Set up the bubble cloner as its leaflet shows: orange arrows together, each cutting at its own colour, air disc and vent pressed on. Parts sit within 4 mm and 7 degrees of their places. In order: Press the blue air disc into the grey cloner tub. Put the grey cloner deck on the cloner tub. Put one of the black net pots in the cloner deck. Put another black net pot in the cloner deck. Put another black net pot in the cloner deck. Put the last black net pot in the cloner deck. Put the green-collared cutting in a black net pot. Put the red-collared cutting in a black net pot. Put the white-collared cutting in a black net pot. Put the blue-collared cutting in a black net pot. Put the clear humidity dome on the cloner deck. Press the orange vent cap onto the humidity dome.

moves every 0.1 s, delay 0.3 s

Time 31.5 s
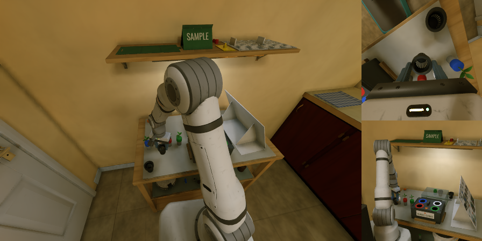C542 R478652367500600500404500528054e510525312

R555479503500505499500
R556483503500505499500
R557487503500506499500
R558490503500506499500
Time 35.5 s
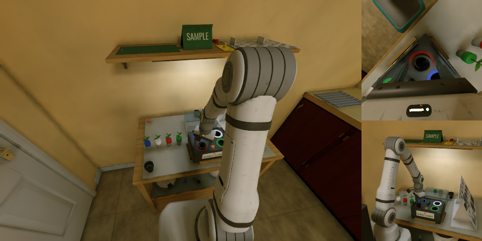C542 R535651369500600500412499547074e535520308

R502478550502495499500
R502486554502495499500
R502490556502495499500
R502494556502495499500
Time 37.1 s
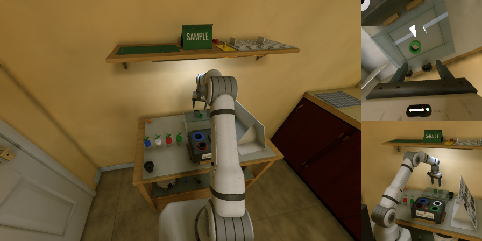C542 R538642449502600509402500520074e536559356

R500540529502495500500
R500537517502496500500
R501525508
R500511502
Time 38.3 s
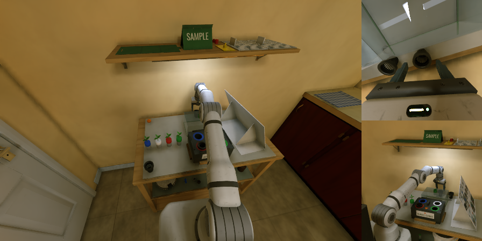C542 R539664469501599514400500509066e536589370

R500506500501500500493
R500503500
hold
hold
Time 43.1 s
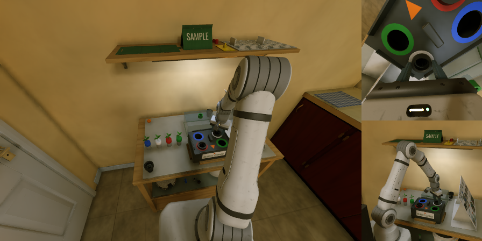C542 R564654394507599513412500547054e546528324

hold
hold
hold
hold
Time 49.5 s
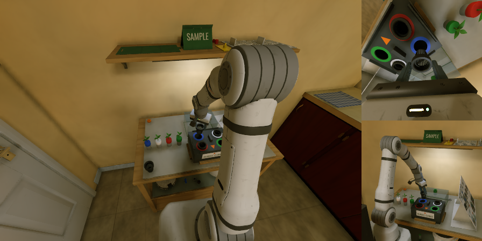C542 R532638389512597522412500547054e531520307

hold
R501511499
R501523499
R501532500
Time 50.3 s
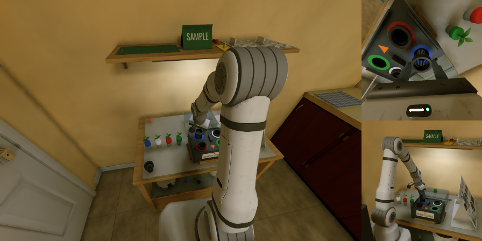C542 R532648389512597521412500547054e531523314

hold
R500500500
hold
hold
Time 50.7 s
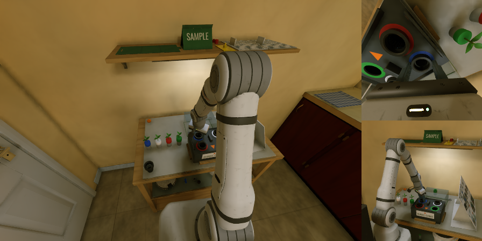C542 R532654388512597522412500547054e530524318

R500500500500500500520
hold
hold
hold
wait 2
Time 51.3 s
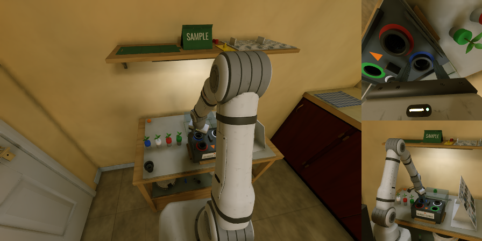C542 R532654388512597522412500547068e530524318

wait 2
R500494500
R499485500
R492478495499500501500
R479478487497500501500
R465484480497500502500
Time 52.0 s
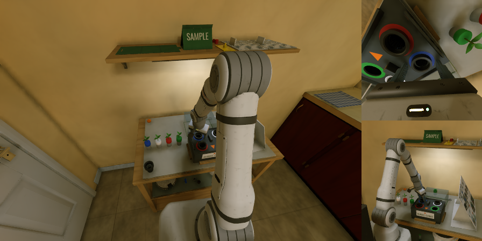C542 R532653388512597522412500547074e530524316

R456492475496500502500
R453499472496500502500
R452503472496500502500
R451507471496500502500
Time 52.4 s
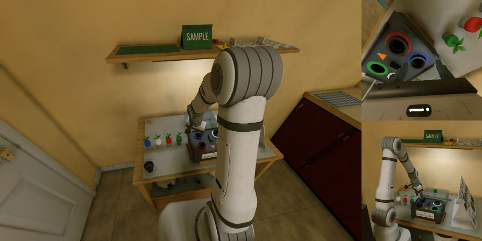C542 R520645382510598518412500548074e527520308

R451508471496500503500
R451510472496499503500
R452511472496499503500
R452512472496500502500
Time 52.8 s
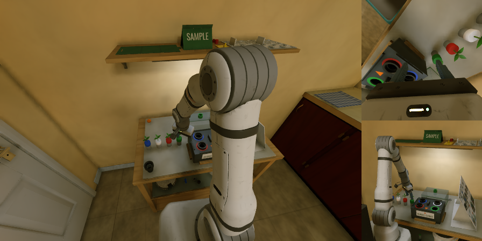C542 R503647372508599514412501548074e520520305

R452513472496500502500
R452515472496500503500
R453516473496500503500
R454517473496500503500
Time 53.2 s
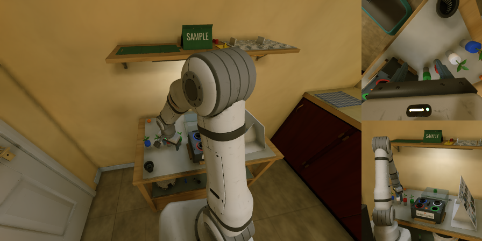C542 R484651361505599509412500547074e512522305

R454520474496500503500
R460521478496500503500
R471520484497500502500
R484515491498500501500
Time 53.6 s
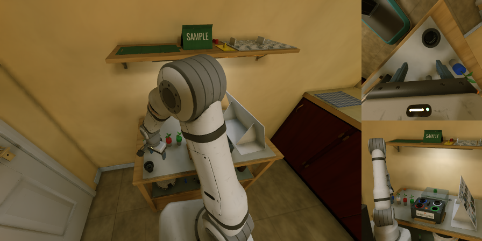C542 R465657351502600504412500547074e501526307

R493508496
hold
hold
hold
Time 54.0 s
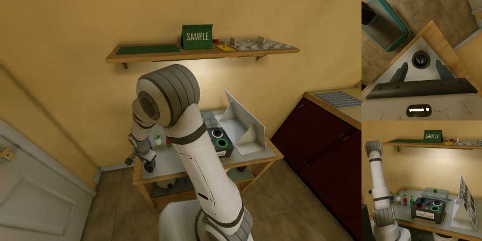C542 R455664345501600500412500547074e494529309

R502506500500500500492
R504511499
R504513499
R501511500
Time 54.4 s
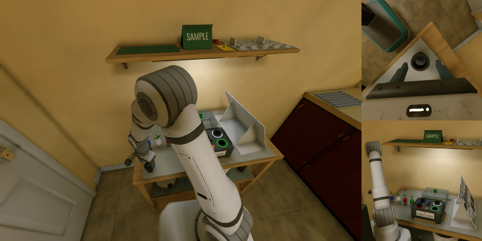C542 R455665345500600500412500547074e494530309

R500506500500500500492
hold
R500500500500500501493
hold
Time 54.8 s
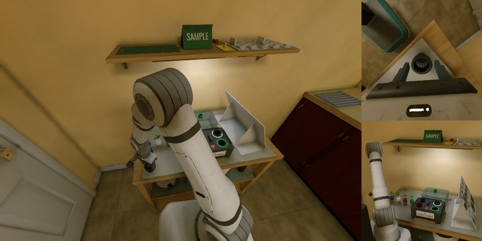C542 R456670345500600500412500547058e492532311

hold
hold
hold
R502488501
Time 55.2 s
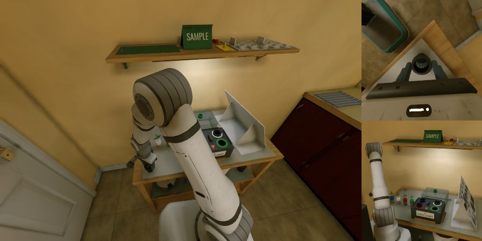C542 R456670345500600500412499547054e492532311

R505474502
R517461505
R531458508
R542461511500500499500
R548466513
R551472514
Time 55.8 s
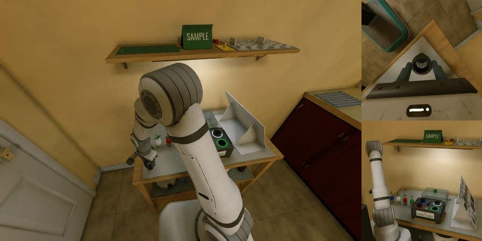C542 R460659346499600500412499547054e503524305

R553475515
R555479515
R555481516
R556483516
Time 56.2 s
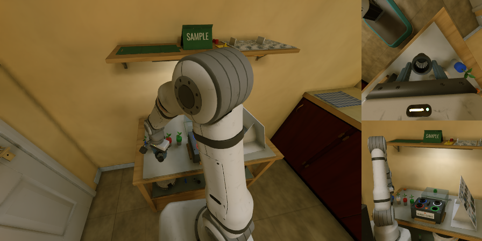C542 R479646351499600500412499547054e517518298

R557484516
R557486516
R558488516
R558490517
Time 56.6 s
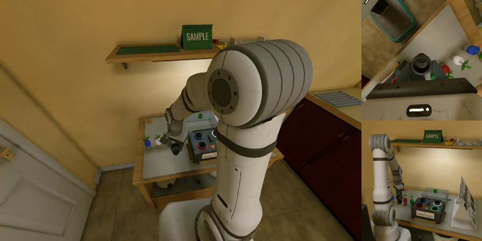C542 R501638357499600500412499547054e527516293

R558491517
R558493517500500498500
R559495517
R559498517
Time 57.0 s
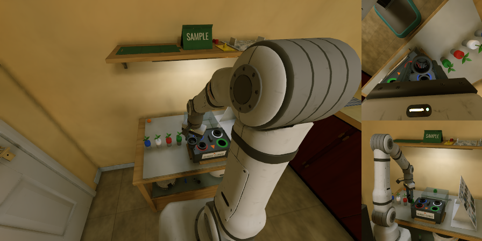C542 R523633362499600500412499547054e533515291

R559501517
R558506516
R555512516
R542519513
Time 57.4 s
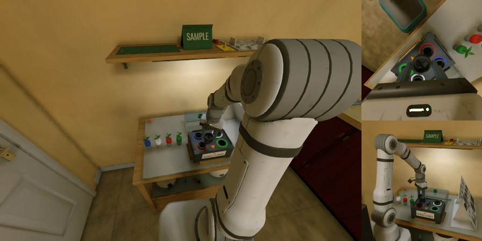C542 R546632369499600500412499547054e538516296

R527522508
R512516504
hold
hold
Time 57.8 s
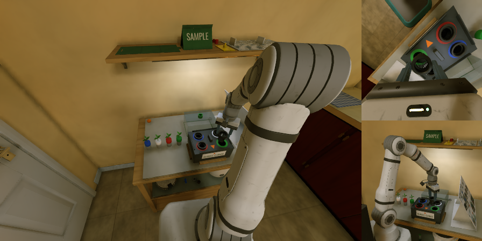C542 R565637374499600500412499547054e545520305

R500500500
hold
R499506500
R498516500
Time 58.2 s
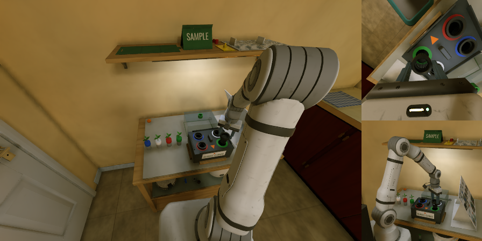C542 R567640374500600500412500547054e546520307

R498526500
R499532500
R499529500
R500522500
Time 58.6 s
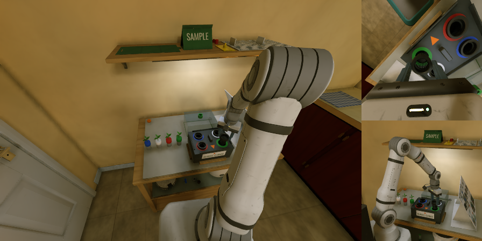C542 R567645374500600500412500547054e547522310

R500512500
R500505500
hold
hold
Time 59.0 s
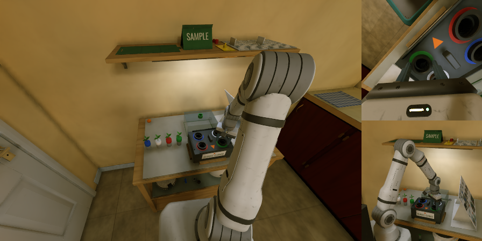C542 R567655374500600500412500547054e549525316

R500500500500500500514
hold
hold
hold
hold
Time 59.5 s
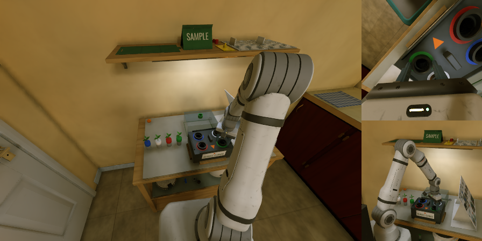C542 R567655374500600500412500547056e549525317

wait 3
R500494500
R500484499
R494472501500501500500
R484462504500503500500
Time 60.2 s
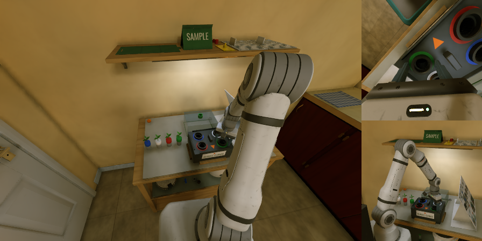C542 R567655374500600500412500547068e548525316

R470462508500505500500
R458470511500506500500
R451482512500505500500
R447491514500505501500
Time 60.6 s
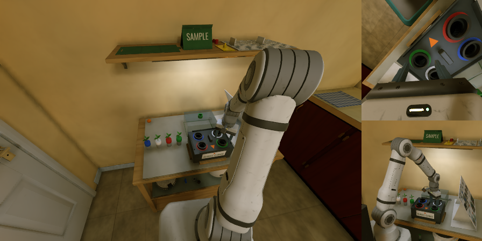C542 R563643375500600500413500550068e544520308

R446498514500505501500
R446502515500505501500
R446506515500505501500
R446509514500505501500
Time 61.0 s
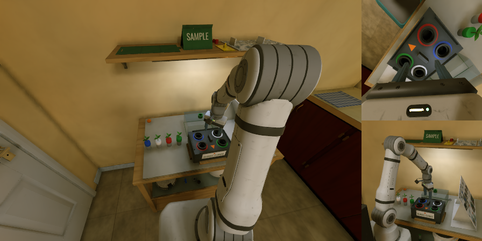C542 R543636381500600500417500556068e536520308

R447512514500506501500
R447515514500506500500
R450519513500505501500
R454523512501504501500
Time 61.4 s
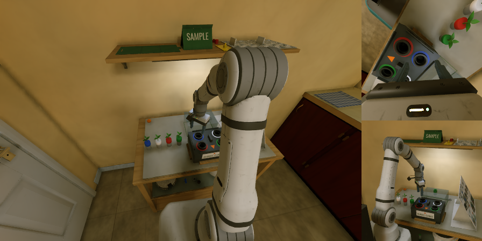C542 R522639387500600500421500562068e529523315

R466528509501504501500
R482534505
R495536502
R500533500
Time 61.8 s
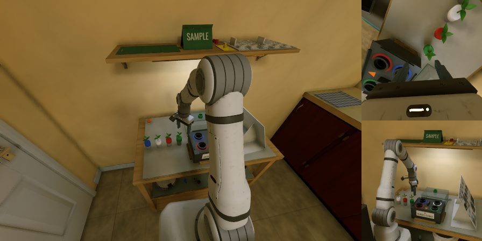C542 R503647392500600500426500567068e520529324

R500523500
R500511500
hold
hold
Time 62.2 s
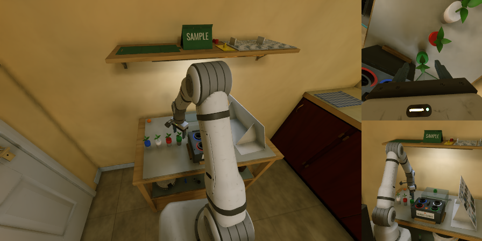C542 R500660393500600500427500568068e518534331

hold
R499507500500500500494
R498513500
R498513500
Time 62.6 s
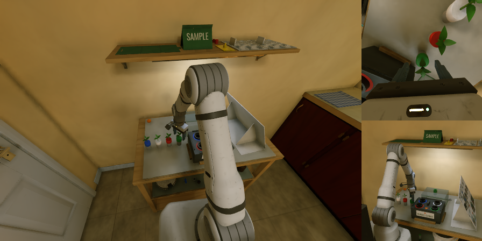C542 R500662393500600500427500568068e518535332

R499507500500500500494
R500503500
R501503500500500500494
R500504500
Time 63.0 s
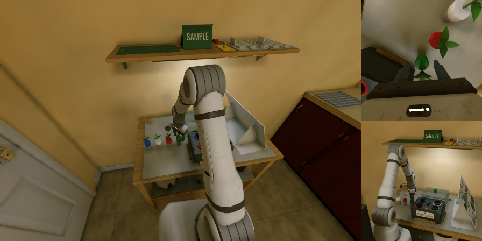C542 R500666393500600500427500568058e517537334

R500504500500500500494
hold
R500501499500500500494
hold
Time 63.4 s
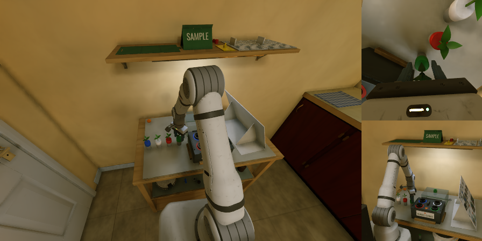C542 R500667393500600500427500568046e516537335

R500500500500500500494
hold
R501493500
R501481499
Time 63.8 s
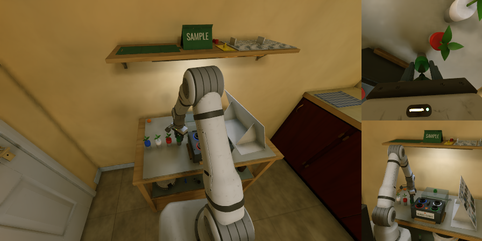C542 R500668393500600500427500568038e516538335

R501465499500501500500
R502451499500503500500
R510446498500506500500
R523449494500510500500
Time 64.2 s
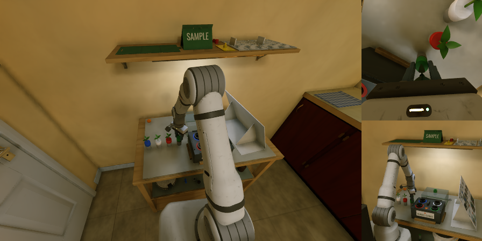C542 R500663393500600500427500568034e518534331

R536457491500512500500
R545466488500513500500
R551475487499513500500
R554482486499513500500
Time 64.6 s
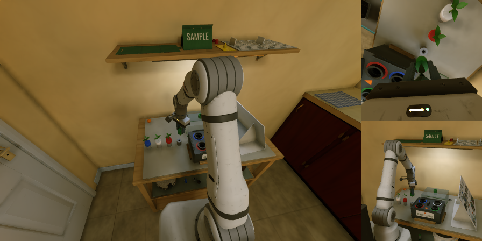C542 R506643391500600501434499575034e524525318

R556487486500512499500
R556491485500512499500
R557495485500512499500
R557498485499513500500
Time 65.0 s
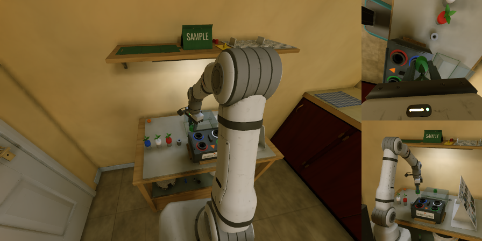C542 R526633386499600500449499586034e533520309

R557502485500513500500
R557506485500513499500
R550511487500511499500
R537514491500509499500
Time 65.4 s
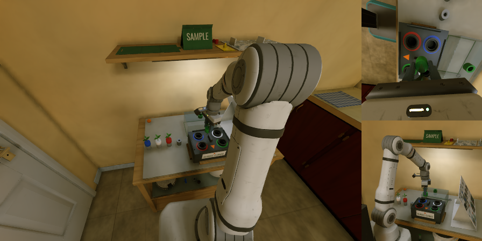C542 R548631380499600500464500593034e540519304

R521514495500506499500
hold
R502502500
hold
